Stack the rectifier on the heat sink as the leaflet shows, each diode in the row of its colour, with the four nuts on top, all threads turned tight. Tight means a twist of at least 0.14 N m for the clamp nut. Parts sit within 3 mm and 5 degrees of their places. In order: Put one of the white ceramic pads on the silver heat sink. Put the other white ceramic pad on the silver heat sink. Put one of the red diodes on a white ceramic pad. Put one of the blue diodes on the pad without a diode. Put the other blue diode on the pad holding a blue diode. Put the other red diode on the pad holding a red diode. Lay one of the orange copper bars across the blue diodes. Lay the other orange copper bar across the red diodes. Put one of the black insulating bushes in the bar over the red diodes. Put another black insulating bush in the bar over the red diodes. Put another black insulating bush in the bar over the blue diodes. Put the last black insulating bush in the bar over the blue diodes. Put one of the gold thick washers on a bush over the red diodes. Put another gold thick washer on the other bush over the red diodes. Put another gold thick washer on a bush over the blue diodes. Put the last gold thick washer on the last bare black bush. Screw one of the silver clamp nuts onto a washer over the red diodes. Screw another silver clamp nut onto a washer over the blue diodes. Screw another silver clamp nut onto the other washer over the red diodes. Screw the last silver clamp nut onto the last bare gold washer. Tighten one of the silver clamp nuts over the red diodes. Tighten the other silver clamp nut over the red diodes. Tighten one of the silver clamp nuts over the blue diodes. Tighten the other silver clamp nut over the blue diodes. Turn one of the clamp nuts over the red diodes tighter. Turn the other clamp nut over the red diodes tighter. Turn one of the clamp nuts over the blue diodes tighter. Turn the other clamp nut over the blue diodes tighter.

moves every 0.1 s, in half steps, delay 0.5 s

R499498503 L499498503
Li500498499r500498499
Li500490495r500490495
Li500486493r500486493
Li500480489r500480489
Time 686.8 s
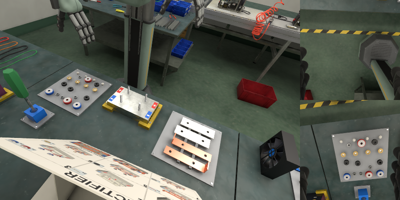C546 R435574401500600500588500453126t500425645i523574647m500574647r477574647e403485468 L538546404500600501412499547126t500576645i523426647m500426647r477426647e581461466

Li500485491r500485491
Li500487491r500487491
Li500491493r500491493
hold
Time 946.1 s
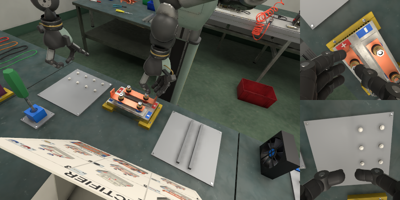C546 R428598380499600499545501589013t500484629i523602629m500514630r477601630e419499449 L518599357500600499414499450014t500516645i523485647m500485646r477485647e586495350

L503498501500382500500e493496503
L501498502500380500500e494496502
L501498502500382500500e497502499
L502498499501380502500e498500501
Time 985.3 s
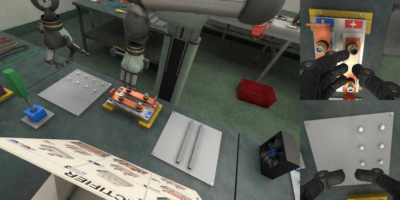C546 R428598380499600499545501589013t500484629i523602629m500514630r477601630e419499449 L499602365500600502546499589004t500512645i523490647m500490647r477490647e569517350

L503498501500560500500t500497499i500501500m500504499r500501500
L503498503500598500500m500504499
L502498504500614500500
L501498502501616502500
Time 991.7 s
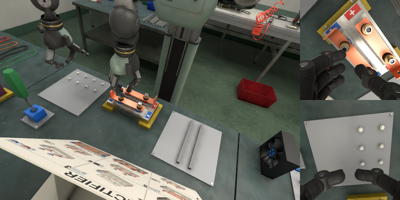C546 R428598380499600499545501589013t500484629i523602629m500514630r477601630e419499449 L492597352501600501590498543014t500517645i523485646m500485646r477485647e563502356

Lt500495500i500505500m500505500r500505500
Lt500495500i500505500m500505500r500505500
Lt500495500i500505500m500505500r500505500
Lt500499500i500501500m500501500r500501500
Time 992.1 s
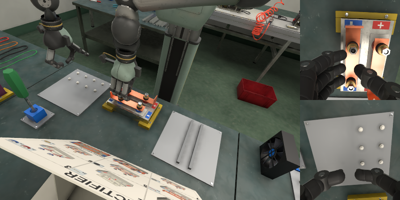C546 R428598380499600499545501589013t500484629i523602629m500514630r477601630e419499449 L493601352500600502546498589010t500515645i523487647m500487646r477488647e564509354

Lt500496498i500502499m500502499r500503499
L503498501500502500500t500492496i500504498m500505498r500504498
L503498501500508500500t500489495i500506498m500507498r500506498
L503498503500534500500t500493497i500503499m500505498r500503499
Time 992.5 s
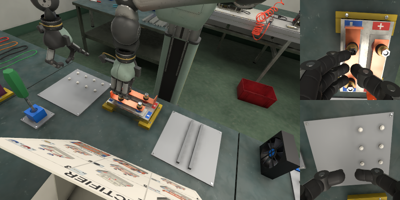C546 R428598380499600499545501589013t500484629i523602629m500514630r477601630e419499450 L493602352500600502546499589000t500509645i523493647m500492647r477493647e564508354

L503498503500578500500t500499500i500499501m500503499r500499501
L501496502498606501500e488476512
L501498502498616501500
L501498502500618500500e486470517
L503498503500616500500t500498499m500504499
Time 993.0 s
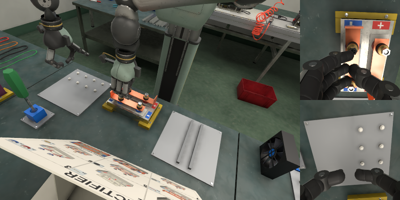C546 R428598380499600499545501589013t500484629i523602629m500514630r477601630e419499449 L493601352500600502548498587000t500506644i523497645m500492647r477498645e564508354

L503496503500616500500e487464521
L503498503500616500500
L503498501500618500500
L503498501500618500500e485472522
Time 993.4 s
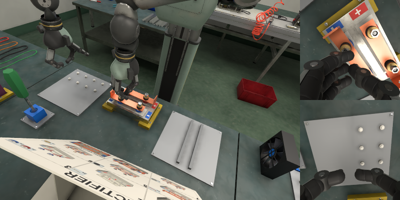C546 R428598380499600499545501589013t500484629i523602629m500514630r477601630e419499449 L492601352501600501590499544000t500506644i523497646m500492647r477497646e562503356

L503498501500616500500
L503498503500616500500
L503498503501616502500e487472525
L503498501499614503500
